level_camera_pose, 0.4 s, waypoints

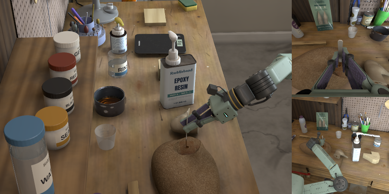R 126 932 1125, -81 59 -3, -4 0 100, 8. Base. Camera 1980, 0 59 81, 100 0 0
R532733531419559497496500600008 B500500500

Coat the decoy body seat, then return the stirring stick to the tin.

R531733531419559496496500600000
